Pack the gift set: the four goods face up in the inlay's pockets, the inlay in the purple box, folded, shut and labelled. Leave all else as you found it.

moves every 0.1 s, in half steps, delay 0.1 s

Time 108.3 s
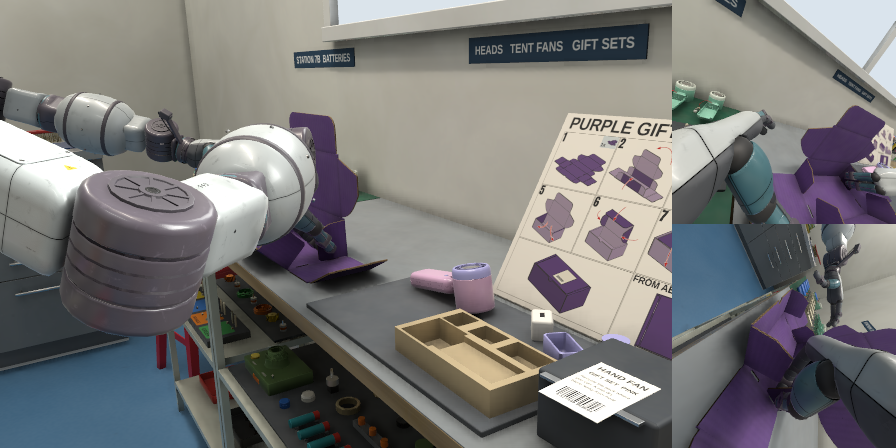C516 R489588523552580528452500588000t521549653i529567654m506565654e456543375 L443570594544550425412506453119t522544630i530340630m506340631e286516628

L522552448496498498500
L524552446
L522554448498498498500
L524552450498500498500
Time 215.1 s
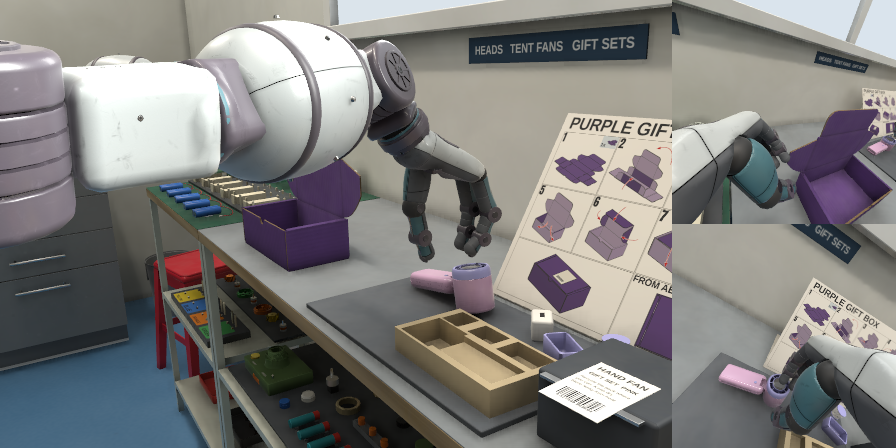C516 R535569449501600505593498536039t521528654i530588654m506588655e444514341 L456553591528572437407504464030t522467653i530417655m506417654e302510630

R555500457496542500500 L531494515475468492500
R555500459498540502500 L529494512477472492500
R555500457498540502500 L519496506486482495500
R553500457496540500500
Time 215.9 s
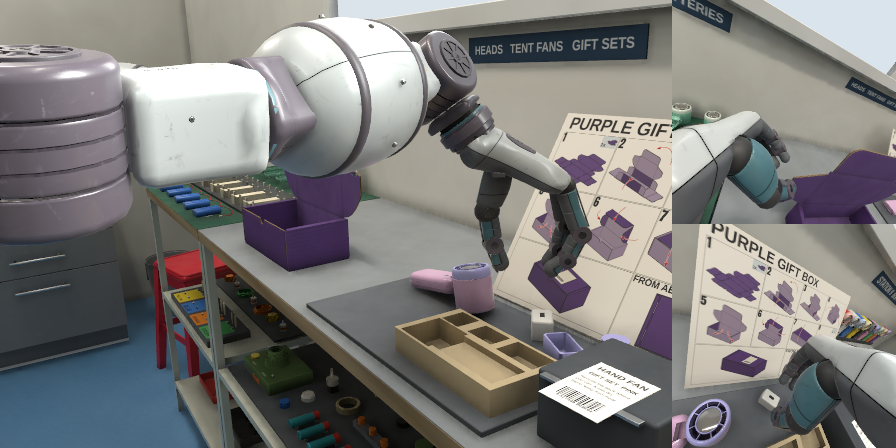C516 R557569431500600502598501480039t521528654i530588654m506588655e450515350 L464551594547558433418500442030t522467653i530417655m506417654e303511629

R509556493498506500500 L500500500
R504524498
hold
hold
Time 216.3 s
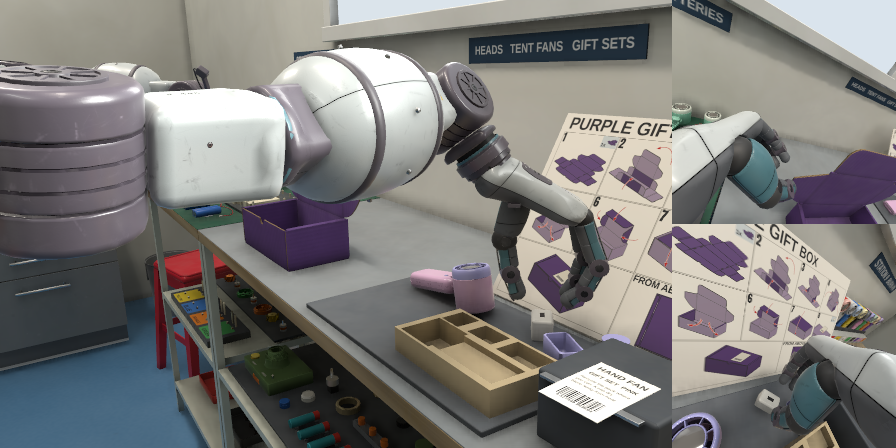C516 R560578428499600501596501473039t521528654i530588654m506588655e452519353 L465551594547558433418500442030t522467653i530417655m506417654e303511629

hold
hold
hold
R500500502
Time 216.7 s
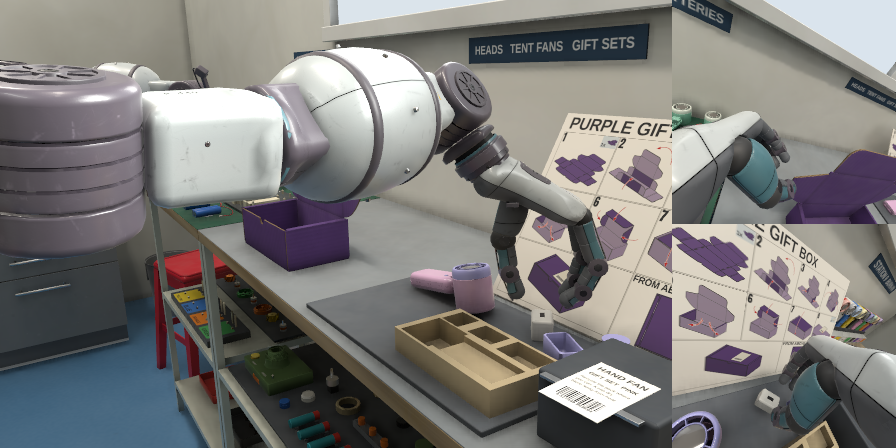C516 R560578429500600500596500473039t521528654i530588654m506588655e451519353 L464551594547558433418500442030t522467653i530417655m506417654e303511630

hold
hold
hold
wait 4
R503516510500504500500
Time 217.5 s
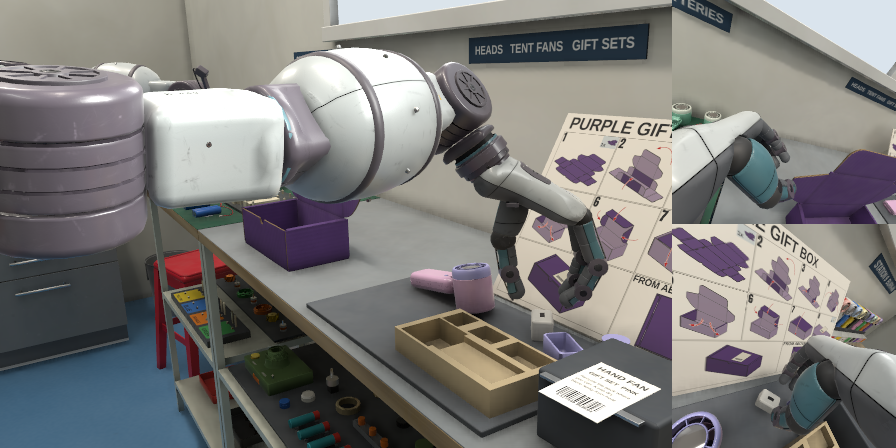C516 R560578429500600500596500473039t521528654i530588654m506588655e452519353 L464551594547558433418500442030t522467653i530417655m506417654e303511630

R506530520500506500500
R504540520
R503534508
R500532500
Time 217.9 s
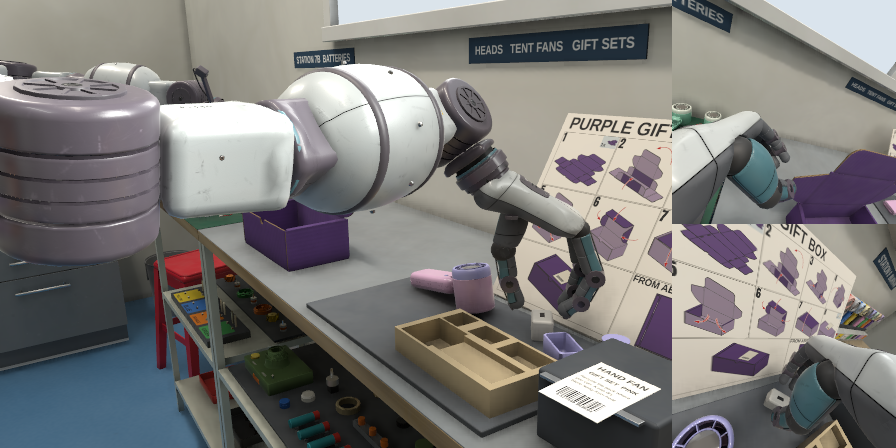C516 R560584432499600500596501470039t521528654i530588654m506588655e453522356 L464551594547558433418500442030t522467653i530417655m506417654e303511630

R500528498e500504502
R500518500
hold
hold
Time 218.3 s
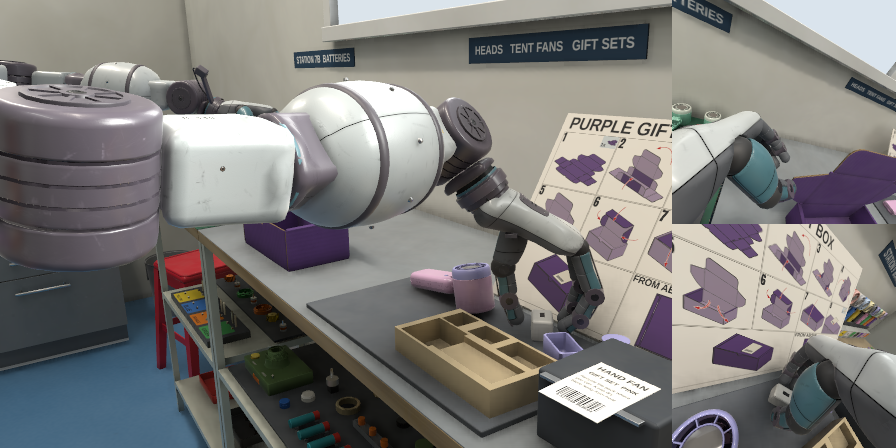C516 R560588431500600500596500470039t521528654i530588654m506588655e453522356 L464551594547558433418500442030t522467653i530417655m506417654e303511629

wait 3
Rt500503500i500499500m500497500
Rt500507500i500495500m500494500
hold
Rt500506499i500495500m500494499
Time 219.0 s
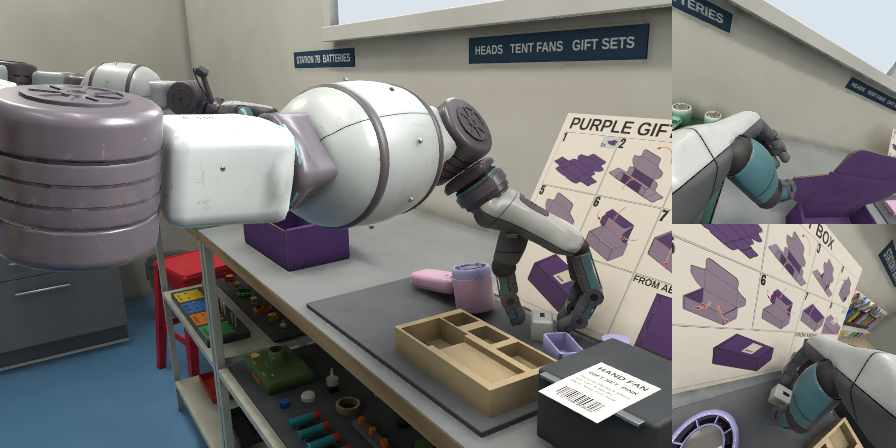C516 R560588432500600500596500470035t521531654i530587654m506585655e453522356 L464551594547558433418500442030t522467653i530417655m506417654e303511629

Rt500505500i500495500m500494500
Rt500505500i500495500m500494500
Rt500499500i500495500m501500500
Rt500502499i500499500m500499499
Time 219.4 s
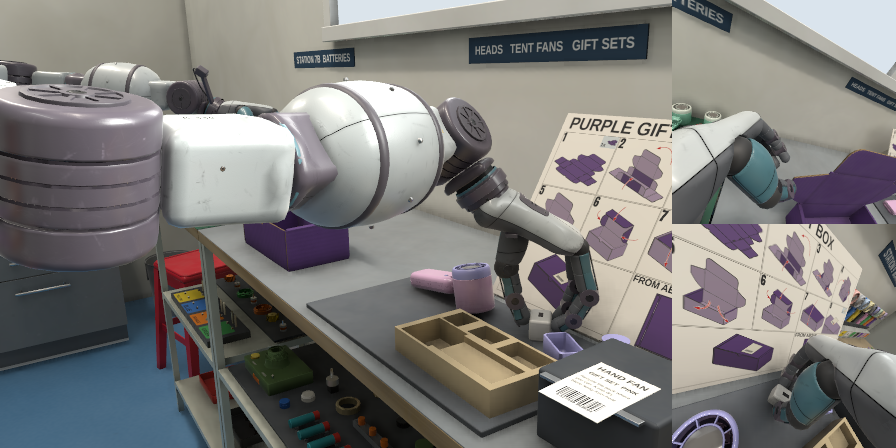C516 R560588431500600500596500470023t522536654i530580655m506579655e453522356 L464551594547558433418500442030t522467653i530417655m506417654e303511629

Rt500507498i500497499m500498499
Rt501513497i500495498m500496499
Ri500494498
Rt501512497i500493498m500495498
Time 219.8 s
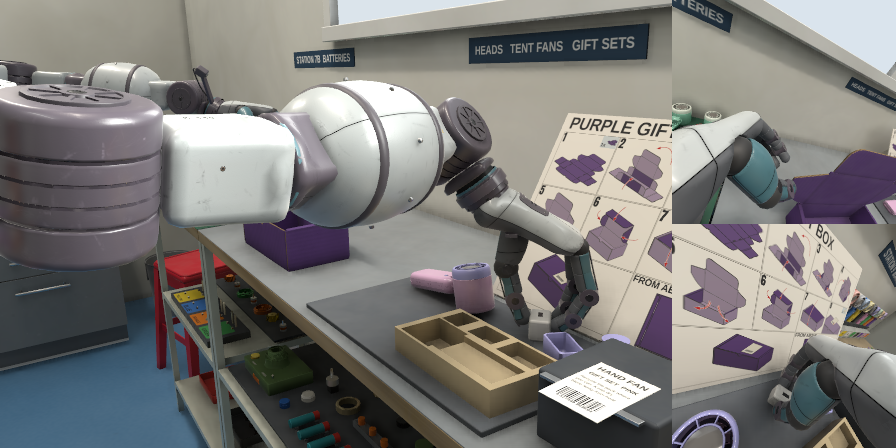C516 R560588432500600500596500470022t521537653i530580655m506579655e453522356 L464551594547558433418500442030t522467653i530417655m506417654e303511630

hold
hold
R500474500
R500448500
R498430500
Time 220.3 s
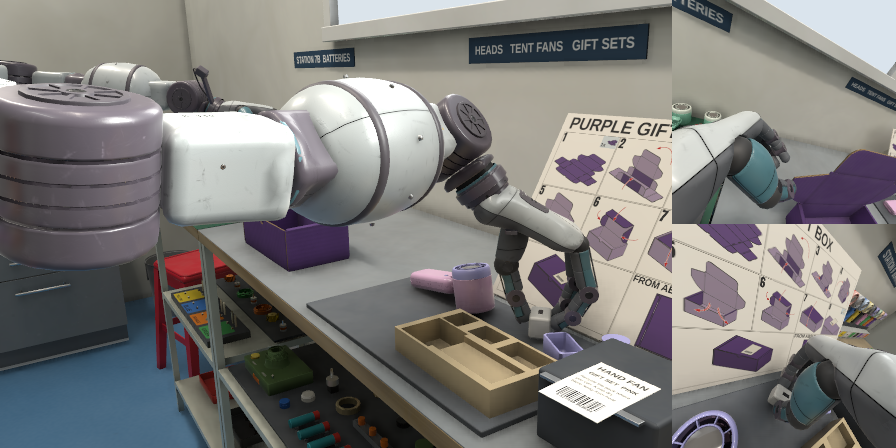C516 R561585432500600500596500470021t522538653i530580654m506579655e453522356 L464551594547558433418500442030t522467653i530417655m506417654e303511629

R494438499498496500500
R485456491498486500500
R477476484500474500500
R468492479500464500500e467480445
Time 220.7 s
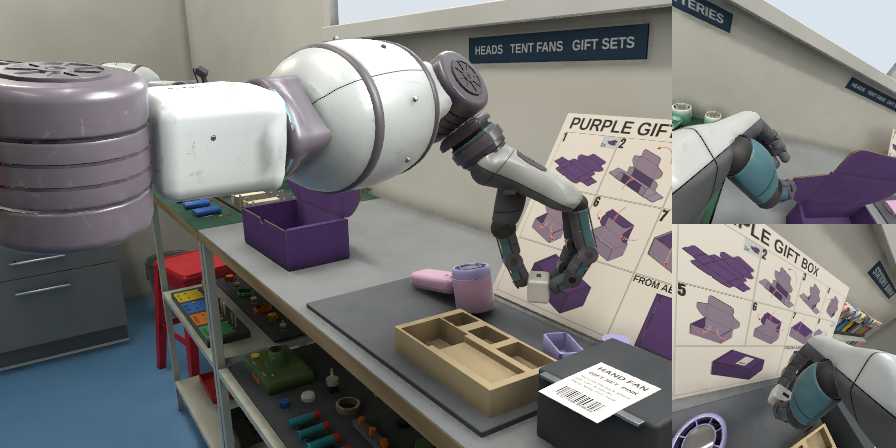C516 R559574431500600499597500476021t522538653i530580654m506579655e452518354 L464551594547558433418500442030t522467653i530417655m506417654e303511629

R466496477500460500500e463476441
R464498477502460500500
R464500477502460502500
R464500479502460502500
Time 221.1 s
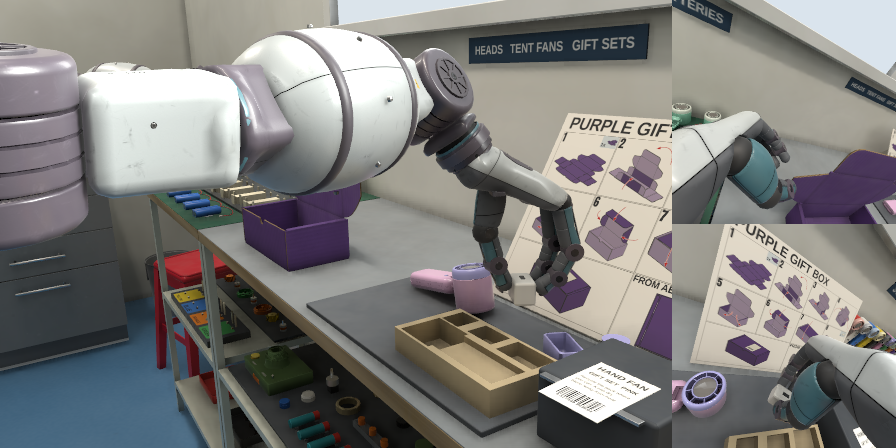C516 R552573426501600499600499503021t522538653i530580654m506579655e445514343 L464551594547558433418500442030t522467653i530417655m506417654e303511629

R466498477500460502500
R464498477500460502500
R466500477502460502500
R470510482502466502500
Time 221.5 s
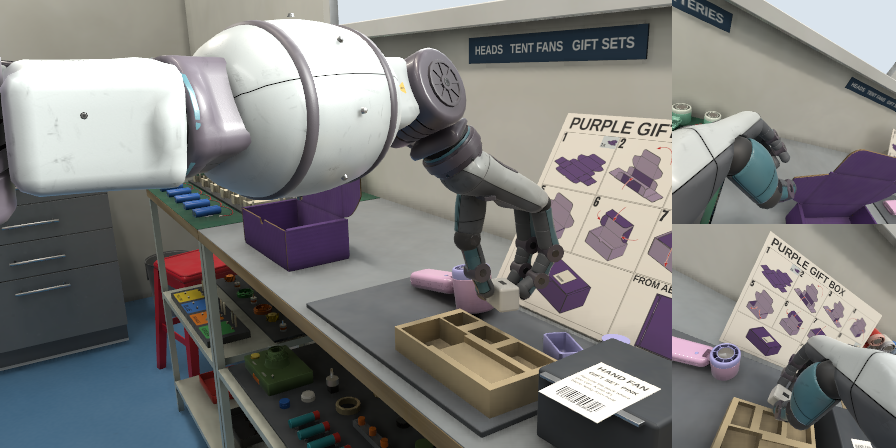C516 R545573422500600499595500530021t522538653i530580654m506579655e438512334 L464551594547558433418500442030t522467653i530417655m506417654e303511630

R477516486502474502500
R487516493500486502500
R496508496500494500500
hold
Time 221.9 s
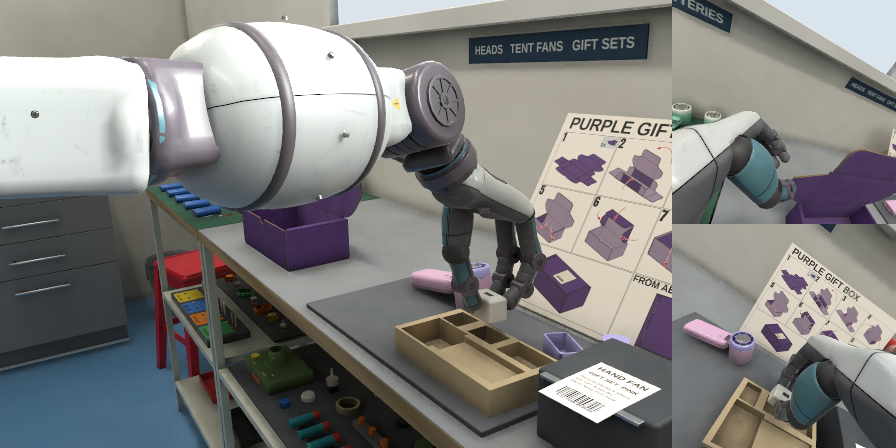C516 R541575420500600500590500544021t522538653i530580654m506579655e433510329 L464551594547558433418500442030t522467653i530417655m506417654e303511630

R500498500
hold
hold
hold
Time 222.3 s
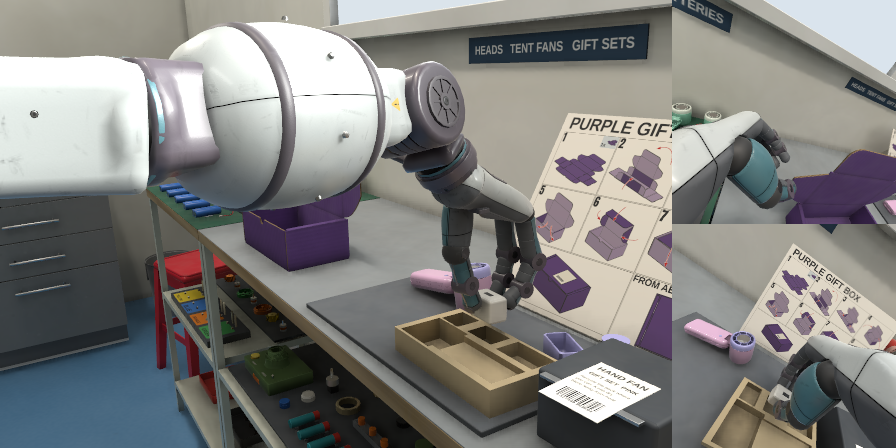C516 R541575420500600500589500545021t522538653i530580654m506579655e433510329 L464551594547558433418500442030t522467653i530417655m506417654e303511630

hold
R500500500
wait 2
R496506496499500486500
R489510493496498472500
R483512491495496464500
R483512493497496468500
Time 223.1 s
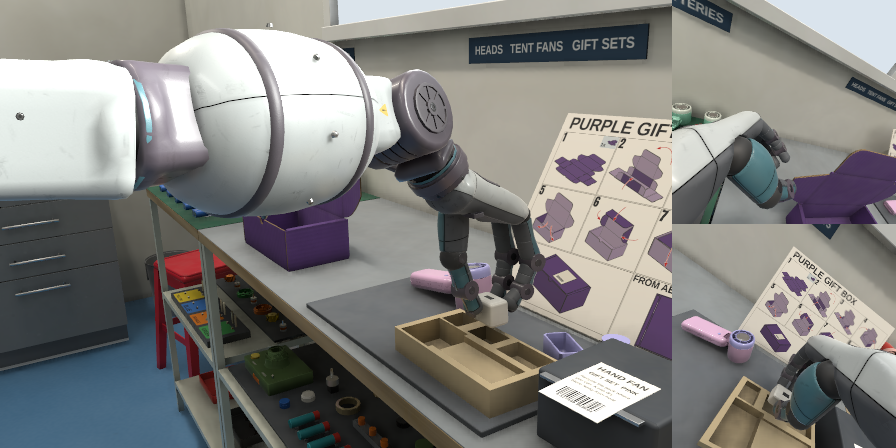C516 R541576419509600498589493545021t522538653i530580654m506579655e431509327 L465551594547558433418500442030t522467653i530417655m506417654e303511630

R490516499498498478500
R496520500499498490500
R496516502
R494508502500500504500
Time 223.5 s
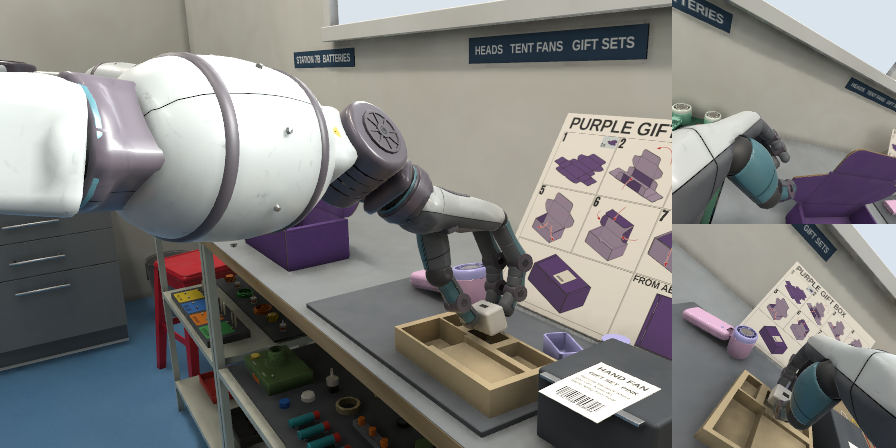C516 R539579418525597497586480547021t522538653i530580654m506579655e427509323 L464551594547558433418500442030t522467653i530417655m506417654e303511629

R500502500503500514500
R508504499504500528500
R516506497507500534500
R516508499507500534500
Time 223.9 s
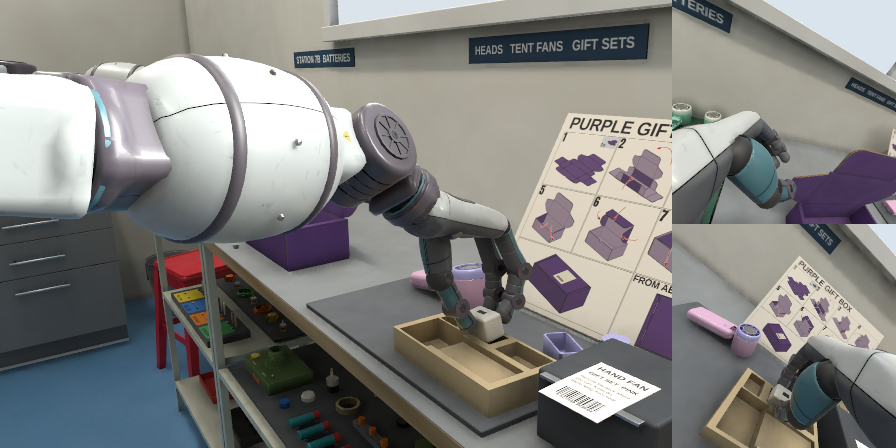C516 R539581418513599499588489547021t522538653i530580654m506579655e430510326 L464551594547558433418500442030t522467653i530417655m506417654e303511629

R512510499504500524500
R506512500501500512500
R500510500
hold
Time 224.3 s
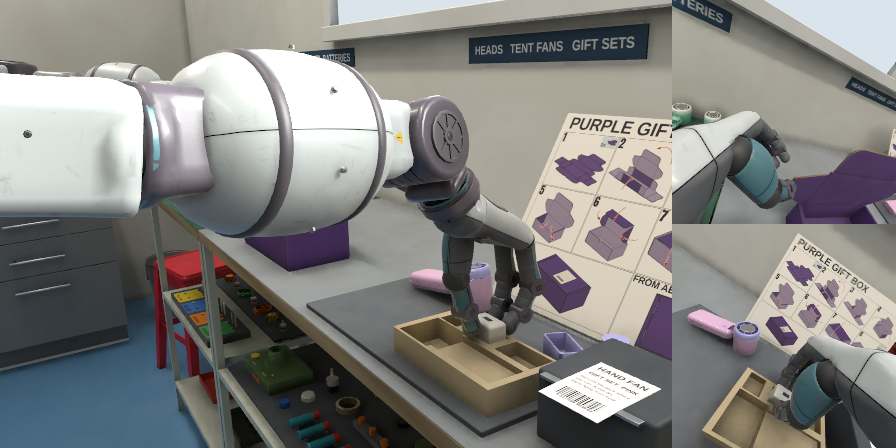C516 R540583418499600502588500547021t522538653i530580654m506579654e433511329 L464551594547558433418500442030t522467653i530417655m506417654e303511629

hold
hold
Rt500508498i500494499m501496499
Rt500503500i500498500m500499500
Rt500499500i500501500m500501500
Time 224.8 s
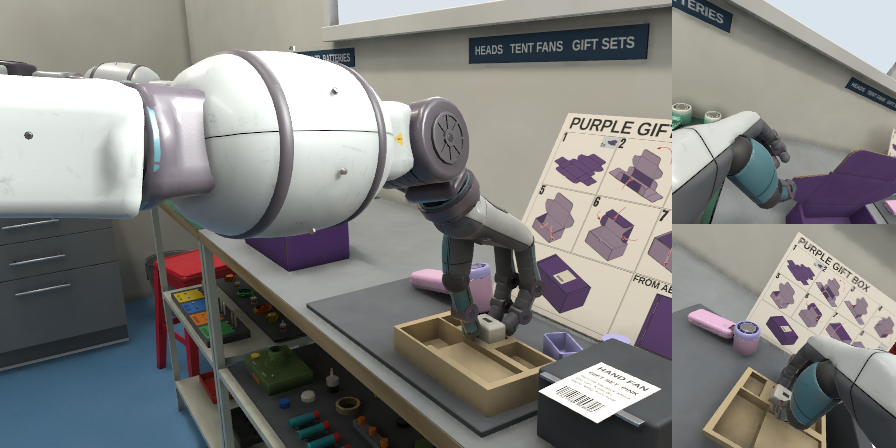C516 R540583418499600502588500547021t522538653i530580655m506579655e433511329 L464551594547558433418500442030t522467653i530417655m506417654e303511629

hold
Ri500501500m500502500
Rt500500499i500501500
Rt500497500i500503500m500504501
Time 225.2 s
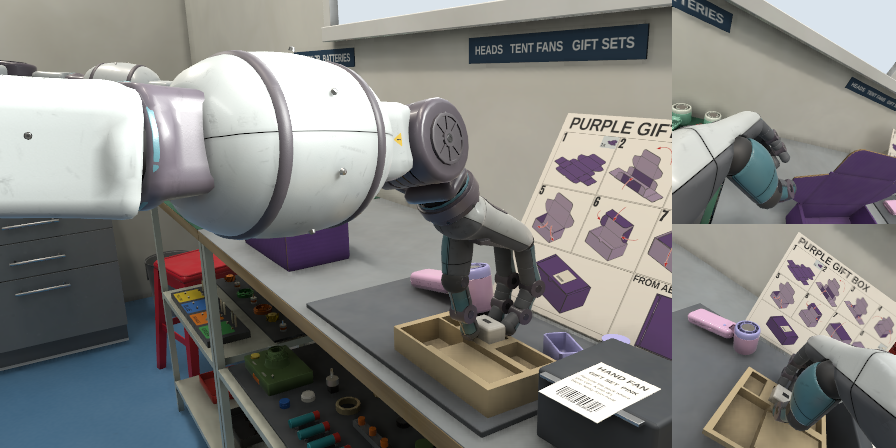C516 R540583418499600501588500547025t521536653i530581655m506580654e433511329 L464551594547558433418500442030t522467653i530417655m506417654e303511630

Rt500494500i500506500m500508501
R502502500t500494500m500509500
Rt500496500i500502500m500509500
Rt500499500m500505500
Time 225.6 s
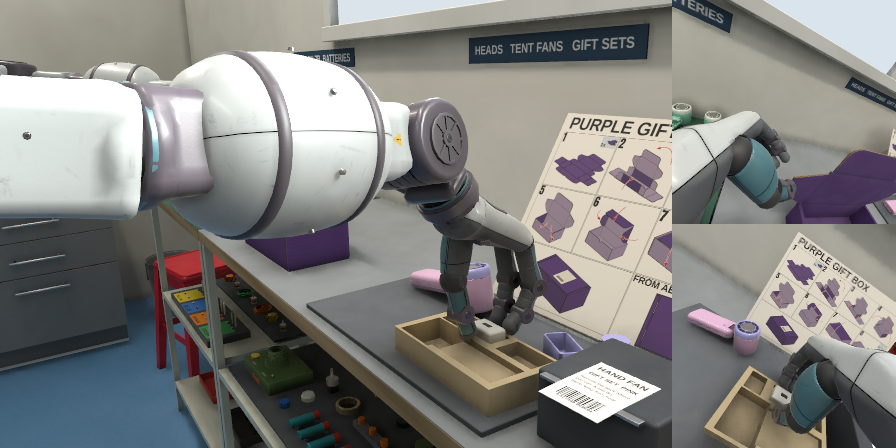C516 R540583418499600501589500547034t521531653i530586655m506585654e433511329 L464551594547558433418500442030t522467653i530417655m506417654e303511629

R500500500m500499500
Rm500497500
hold
hold
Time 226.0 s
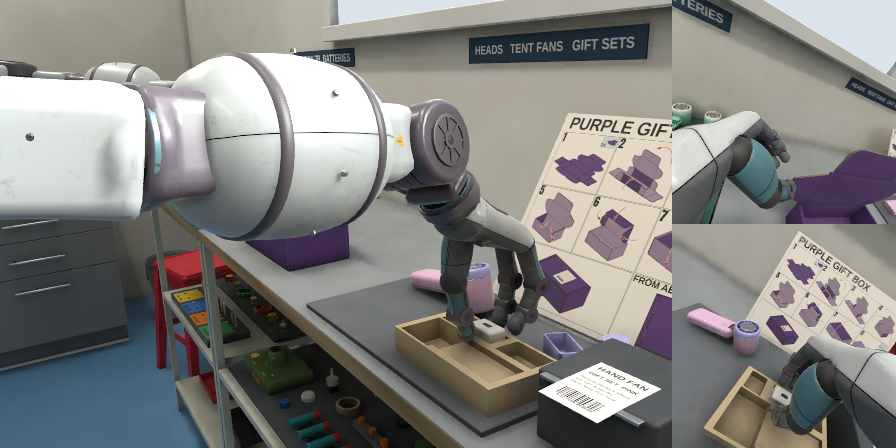C516 R540583418499600501588500547037t521530653i530586655m506587654e433512329 L464551594547558433418500442030t522467653i530417655m506417654e303511630

R500484500t500498500i500502500m500501500
R500466500t500494500i500506500m500505500
R500452500t500491500i500509500m500508500
R498452502t500489500i500511500m500511500e500484498
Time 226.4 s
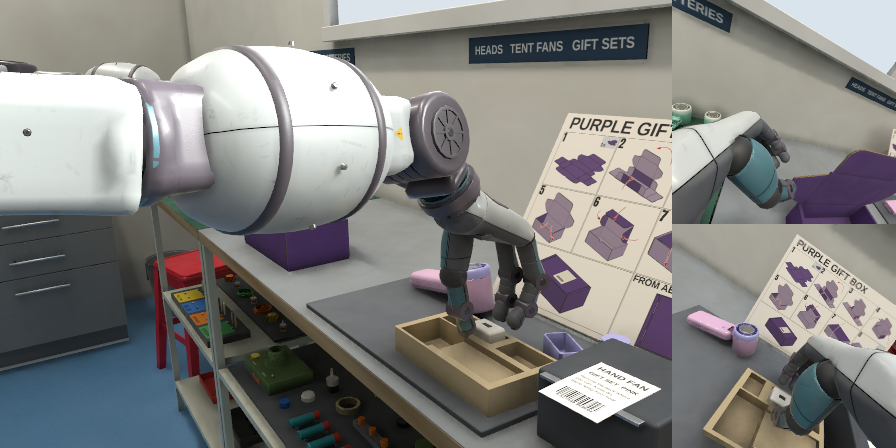C516 R540579418499600502589500546043t521526653i530590655m506590654e432510328 L464551594547558433418500442030t522467653i530417655m506417654e303511629

R501454508500504500500t500489500i500511500m500511500
R501458516498508498500t500491500i500509500m500509500
R501476534496518496500i500505500
R500490552496528494500
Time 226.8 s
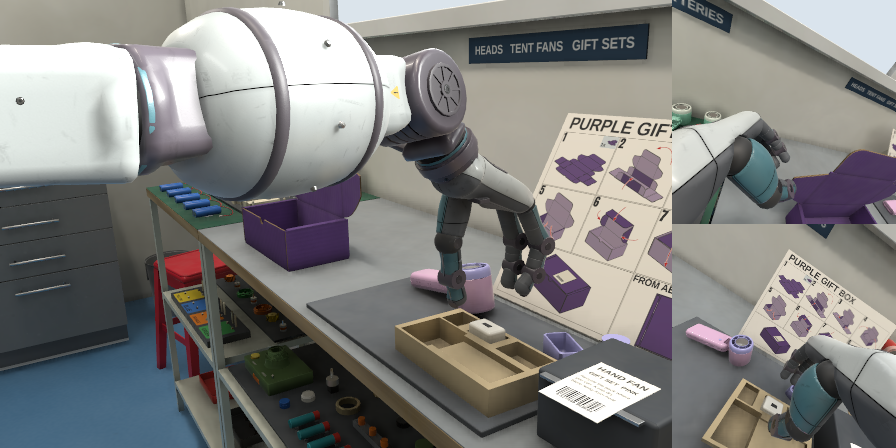C516 R540571419499600501590500544066t521515653i530601655m506601654e433509329 L464551594547558433418500442030t522467653i530417655m506417654e303511629

R501500564494536495500
R501500564493538493500
R501500564491536493500
R501500564491536493500e549518562
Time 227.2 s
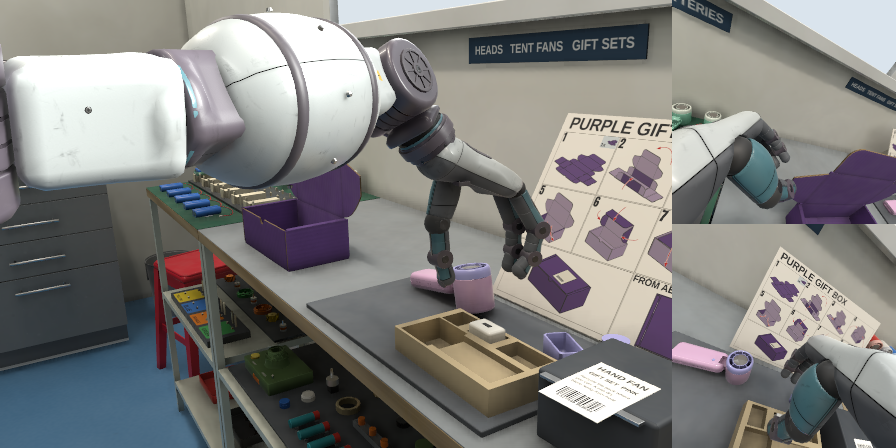C516 R541570430503600497597498523070t521513653i530603655m506603654e439512336 L464551594547558433418500442030t522467653i530417655m506417654e303511629

R502500566491536493500e552518570
R503500566491536491500e550520574
R503502566491536491500e549524580
R503502564491536493500e550522588
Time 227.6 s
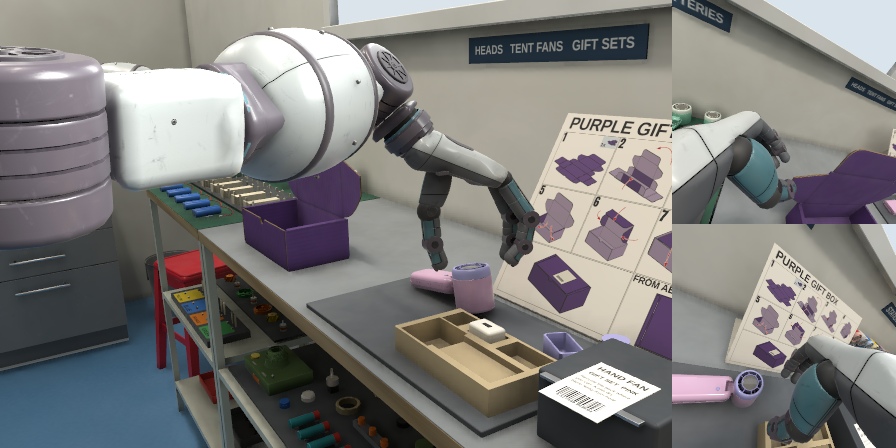C516 R542569444507599491600492496070t521513653i530603655m506603654e452517352 L464551594547558433418500442030t522467653i530417655m506417654e303511629

R501502564491536493500e548520594
R501502562491534493500
R500502542494522495500
hold
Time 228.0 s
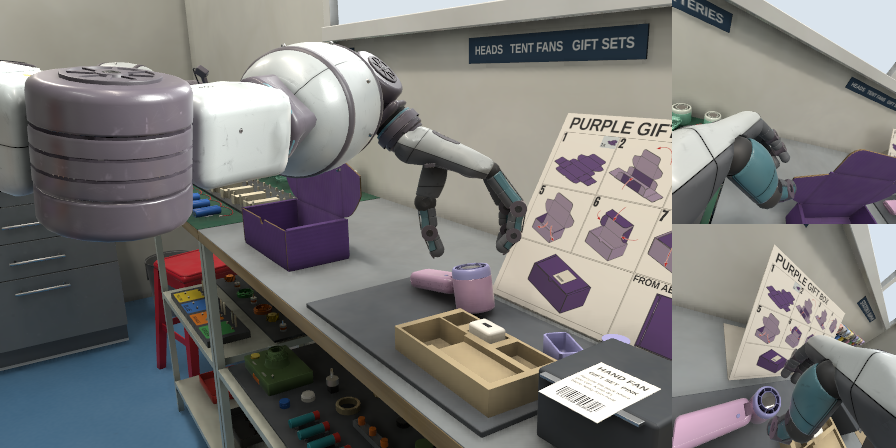C516 R542570456509598484595487473070t521513653i530603655m506603654e460521369 L464551594547558433418500442030t522467653i530417655m506417654e303511629

R500500500500502500500
hold
hold
hold
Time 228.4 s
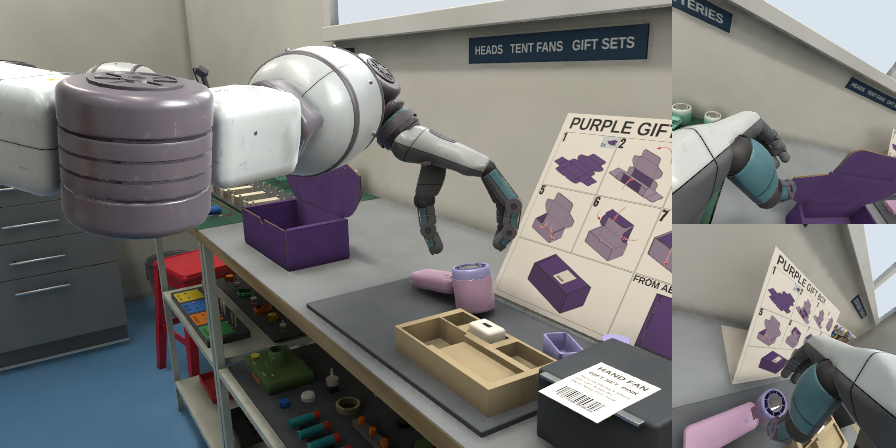C516 R542569457509598484595486471070t521513653i530603655m506603654e460521369 L464551593547558433418500442030t522467653i530417655m506417654e303511629

hold
hold
R500500498
hold
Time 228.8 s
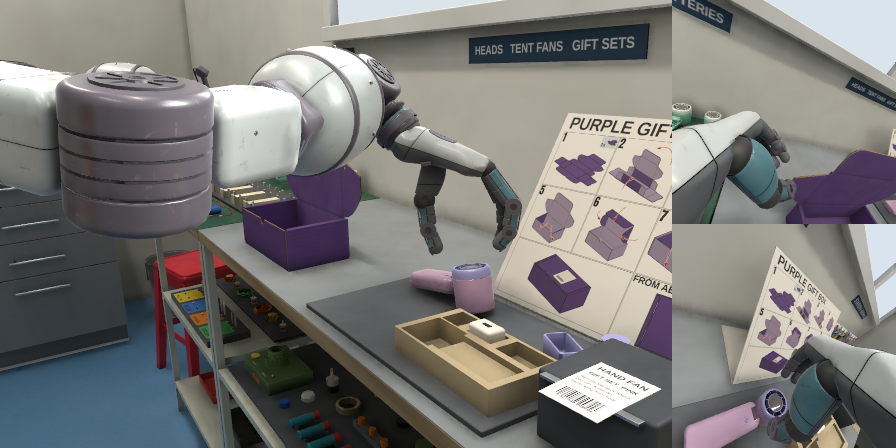C516 R542570457509598483595486471070t521513653i530603655m506603654e460521369 L464551594547558433418500442030t522467653i530417655m506417654e303511630

hold
hold
R502516500498498500500
R502530498498496500500
R502538496
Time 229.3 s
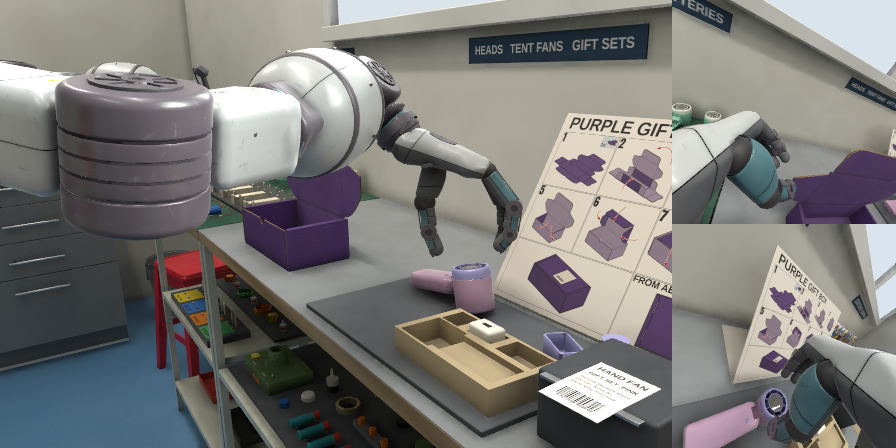C516 R542571457509598483595486472070t521513653i530603655m506603654e460521369 L464551594547558433418500442030t522467653i530417655m506417654e303511629

R503534494
R503530494
R501528494
R502518498
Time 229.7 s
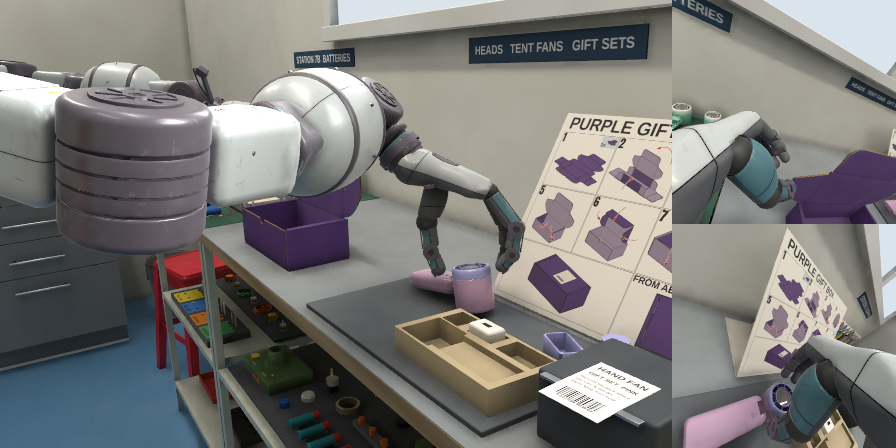C516 R543578456509598483595486473070t521513653i530603655m506603654e459524369 L464551594547558433418500442030t522467653i530417655m506417654e303511629

hold
hold
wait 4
R498498500
hold
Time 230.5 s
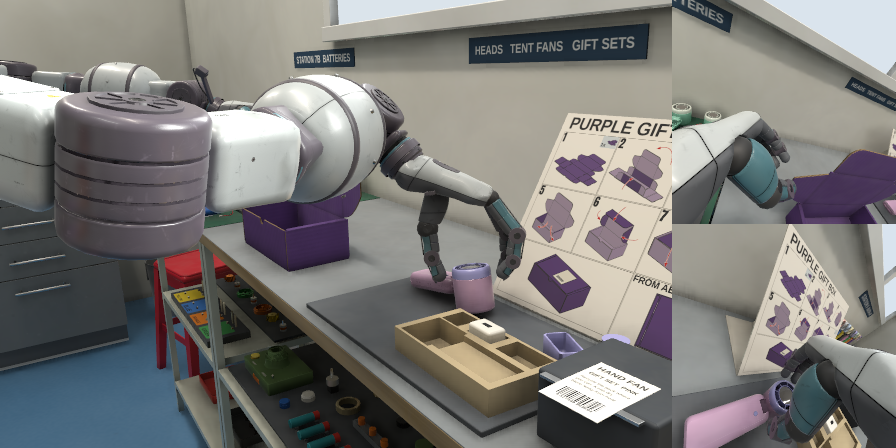C516 R543580456509598483595486473070t521513653i530603655m506603654e459525369 L464551594547558433418500442030t522467653i530417655m506417654e303511629

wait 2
Rt500503500i500499500m500498500
Rt500507500i500495500m500495500
hold
Ri500495500m500495500
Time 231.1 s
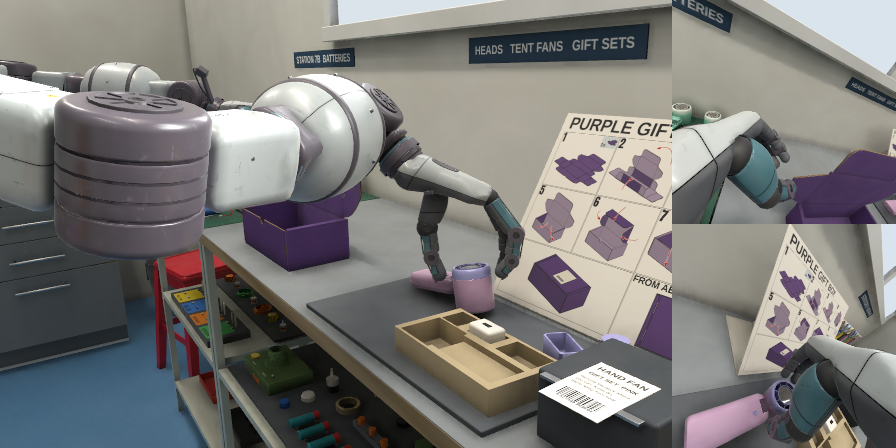C516 R543579456509598483595486473066t521515653i530602655m506602654e459525369 L464551594547558433418500442030t522467653i530417655m506417654e303511629

Rt500504500i500495500m500495500
Ri500495500m500495500
Rt500503500i500495500m500495500
Rt500503500i500494500m500495500
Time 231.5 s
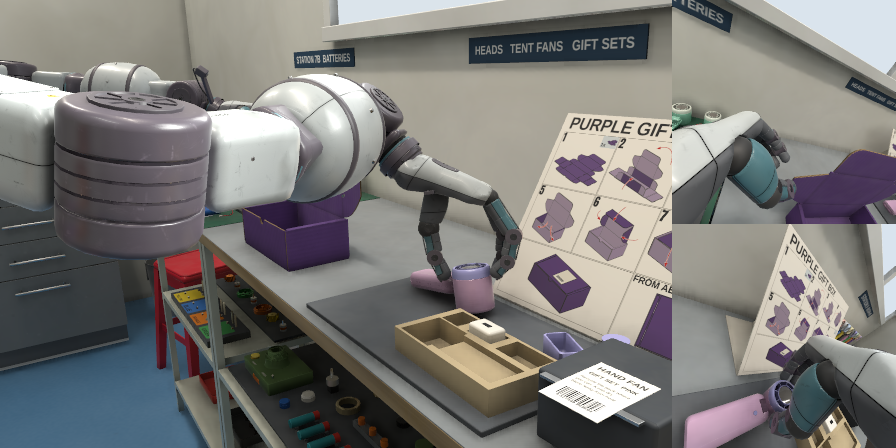C516 R543579456509598483595486473054t521521653i530595655m506595654e459525369 L464551594547558433418500442030t522467653i530417655m506417654e303511629

Rt500504500i500494500m500495500
Rt500499500i500500499m500495500
Rt500501500i500498500m500501500
Rt501510498i500493498m500499499
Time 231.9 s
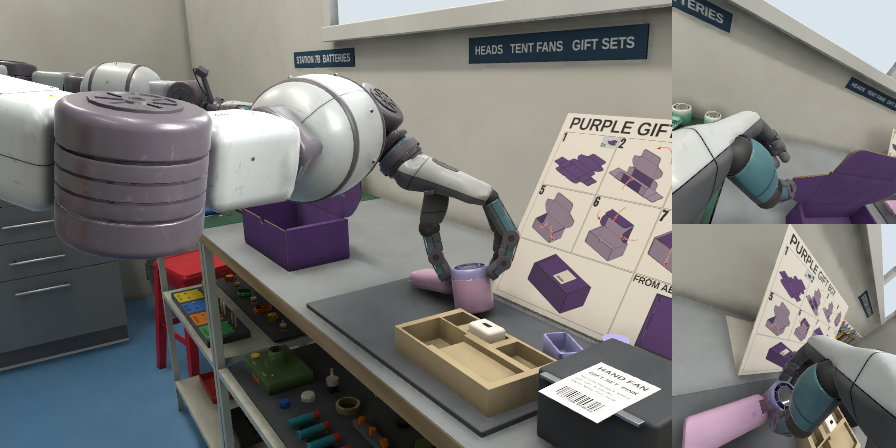C516 R543579456509598483595486473049t521521653i530592655m506590655e459525369 L464551594547558433418500442030t522467653i530417655m506417654e303511629

Rt501520497i500487498m500496499
Rt502525495i499484497m500493498
Ri499484497m500493498
Rt502524495i499483496m500492498
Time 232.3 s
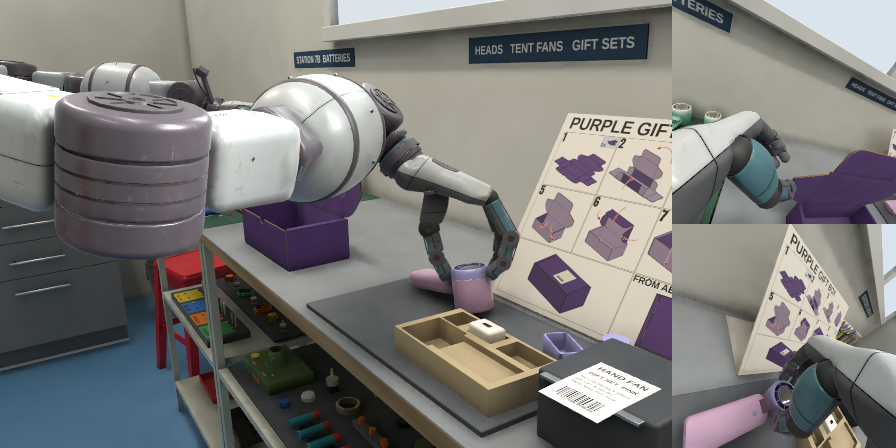C516 R543579456509598483595486473046t521524653i530590655m506590654e459525369 L464551594547558433418500442030t522467653i530417655m506417654e303511629

hold
Rm501492498
R500500500
hold
R500490500
R500472500e504482498
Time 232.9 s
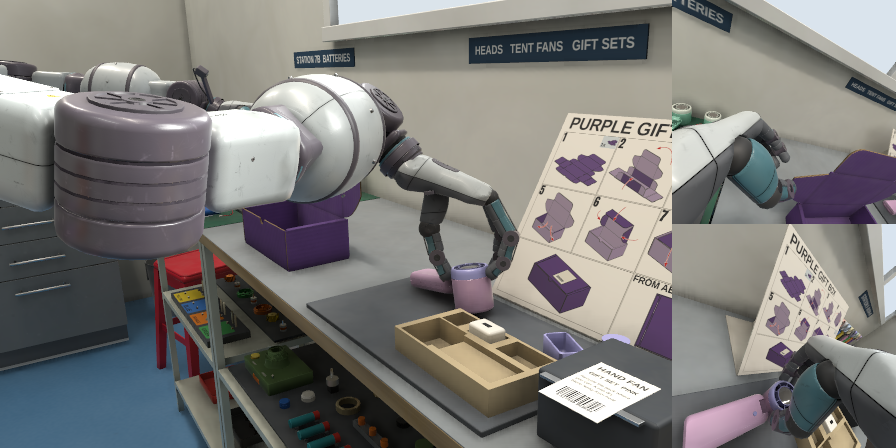C516 R543579456509598483595486473046t521524653i530590654m506589654e459525369 L464551594547558433418500442030t522467653i530417655m506417654e303511629

R500456500
R500448500
R498452498500496502500
R498460496500490502500
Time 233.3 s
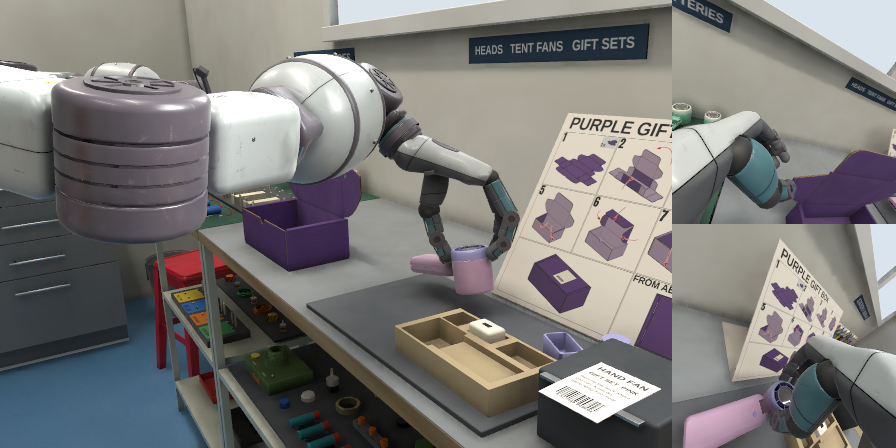C516 R543571456509598483595486473046t521524653i530590654m506589654e459521368 L464551594547558433418500442030t522467653i530417655m506417654e303511630

R495472492502480502500
R493482487502470502500
R490490481502464502500
R491494483502460504500e471480440
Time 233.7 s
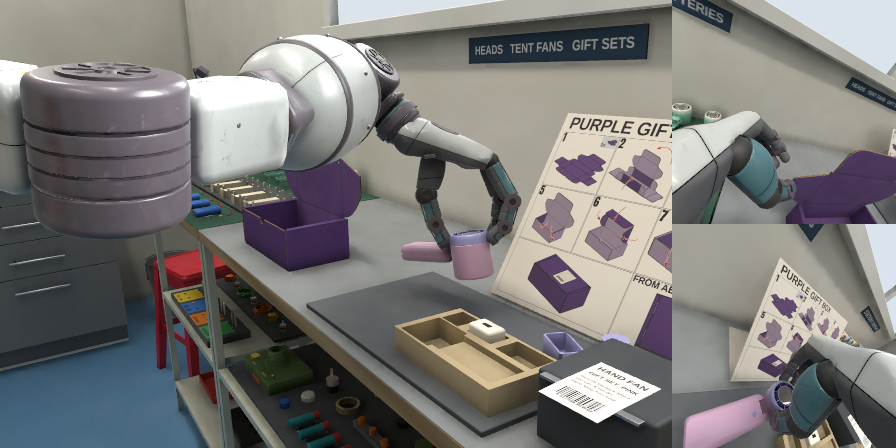C516 R542566453511598485599488491046t521524653i530590654m506589654e456518360 L464551594547558433418500442030t522467653i530417655m506417654e303511630

R491494483502460504500
R491494483502460504500
R491496483502460502500
R493494483502460502500
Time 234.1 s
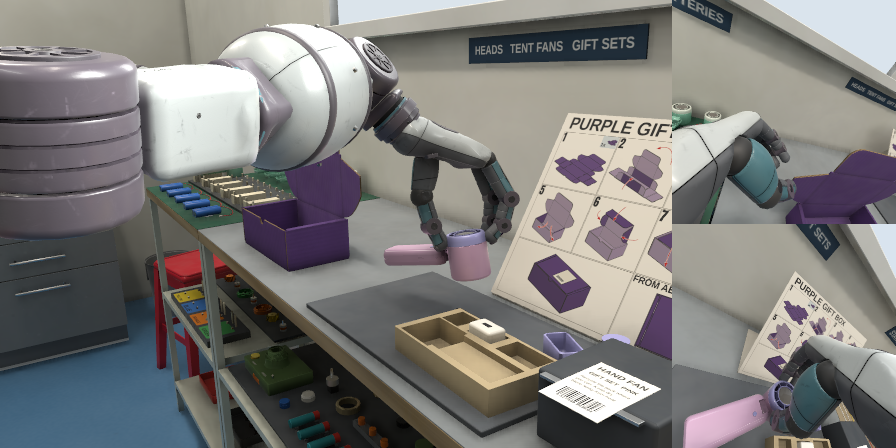C516 R540565451512599488598490515046t521524653i530590654m506589654e452515352 L464551594547558433418500442030t522467653i530417655m506417654e303511629

R492494481502460504500
R491494483502458504500
R491496483502458504500
R493496483502460504500
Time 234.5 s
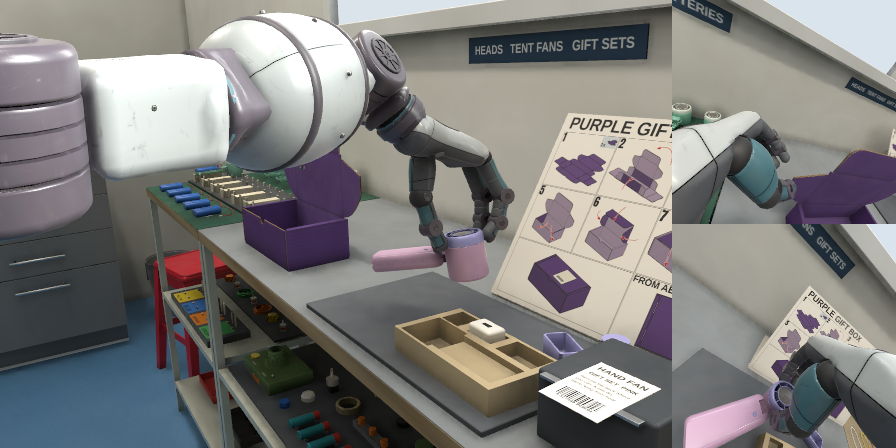C516 R538564447514599493589491546046t521524653i530590654m506589654e444513341 L464551594547558433418500442030t522467653i530417655m506417654e303511630

R492494481502460504500
R492494481502460504500
R493494483502460504500e484484479
R493494483500460504500
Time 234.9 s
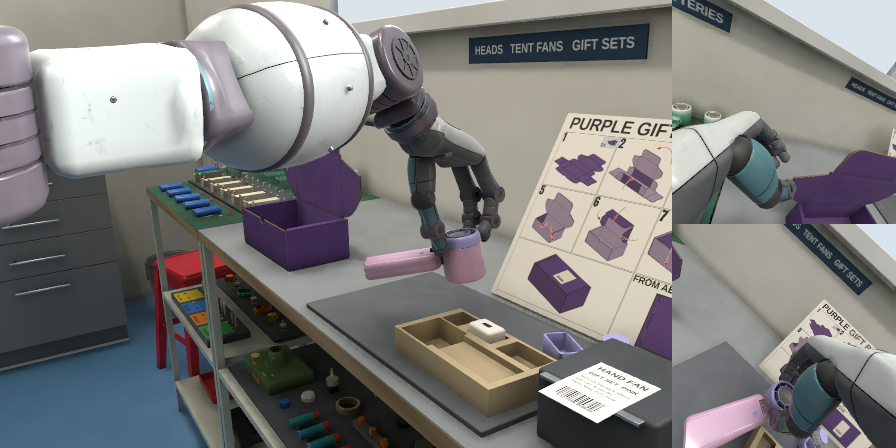C516 R536564444513599497573492568046t521524653i530590654m506589654e440510336 L464551594547558433418500442030t522467653i530417655m506417654e303511630

R493494483500460504500
R493496483500460504500
R495496482500460504500
R493496483500460504500
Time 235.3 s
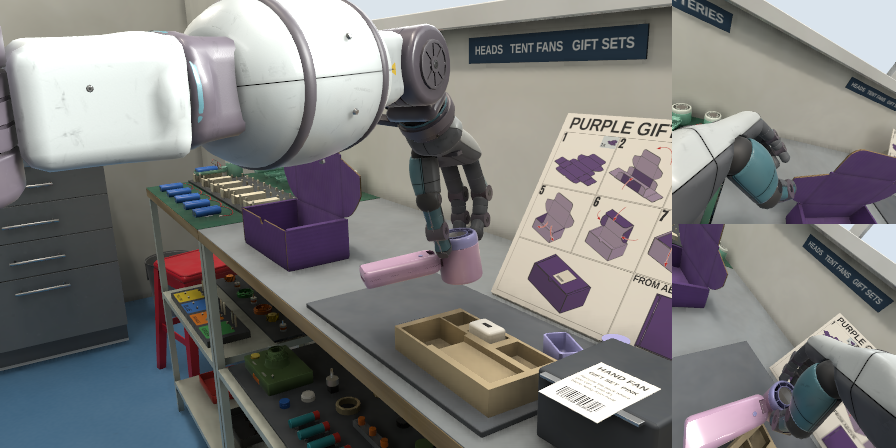C516 R535563441512599500554493584046t521524653i530590654m506589654e439509335 L464551594547558433418500442030t522467653i530417655m506417654e303511630

R493496485500460504500
R493498485500460504500
R493496485500460502500
R493498483498460502500
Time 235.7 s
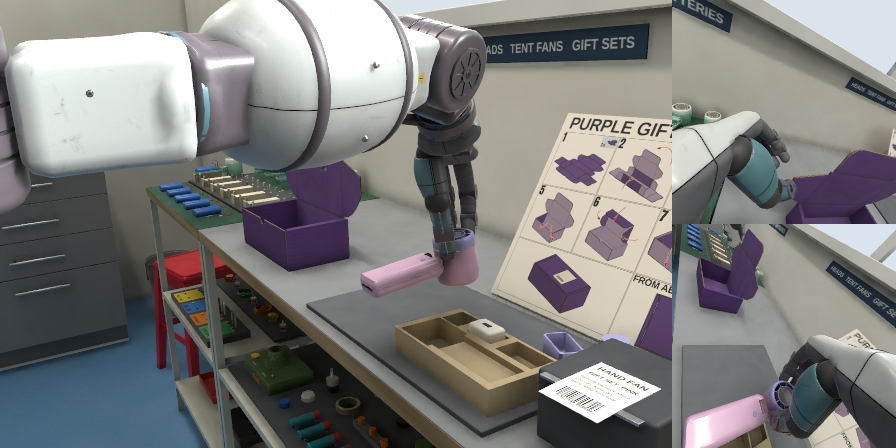C516 R533562438510599504526494596046t521524653i530590654m506589654e439510335 L464551594547558433418500442030t522467653i530417655m506417654e303511630

R493496483498460502500e513500515
R493498485498460504500
R493498485498460502500
R493498485496460502500
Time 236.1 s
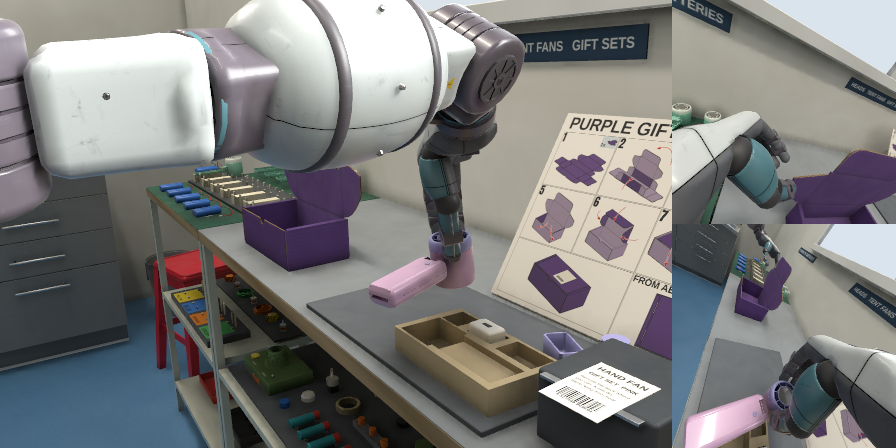C516 R532562435508600506498494600046t521524653i530590654m506589654e442511338 L464551594547558433418500442030t522467653i530417655m506417654e303511630

R493498485496462502500
R493500485496462502500
R493500485496460502500
R493500485494460502500
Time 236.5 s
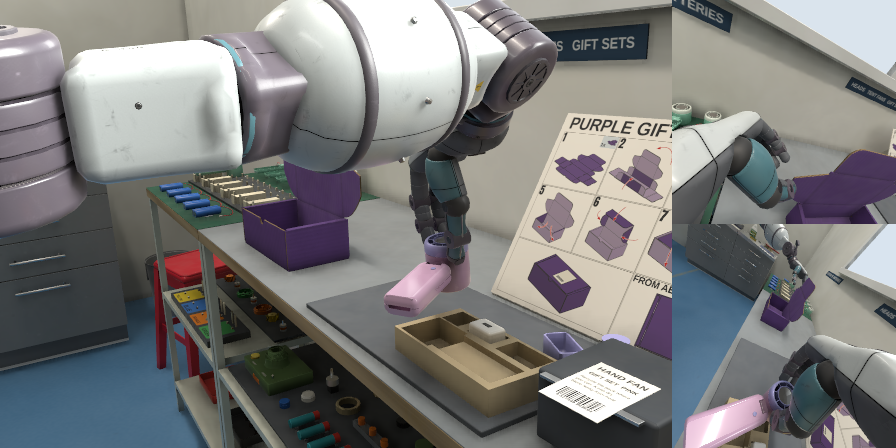C516 R530562432506600506475495597046t521524653i530590654m506589654e445512342 L464551594547558433418500442030t522467653i530417655m506417654e303511630

R493498487494460502500
R493500485494460500500e523494530
R493500485496460500500
R493500483496460502500
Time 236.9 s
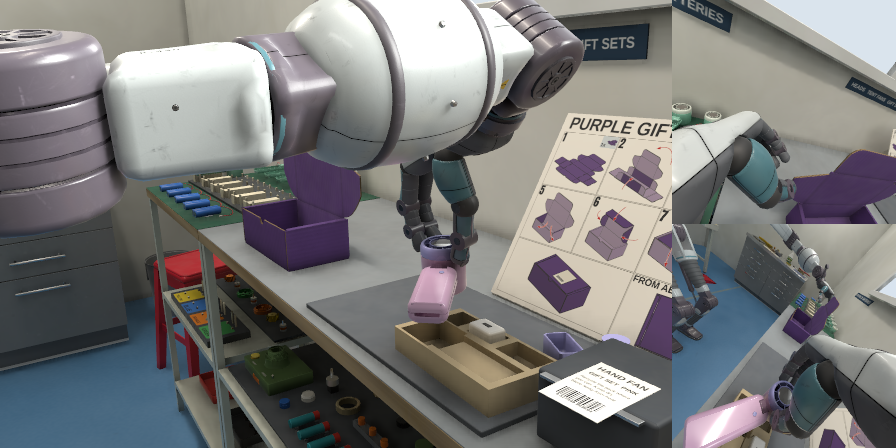C516 R528562428504600505446497584046t521524653i530590654m506589654e450513349 L464551594547558433418500442030t522467653i530417655m506417654e303511630

R493500485494460502500
R493500485494460500500t501524495
R493500487494460500500
R493500485494462502500
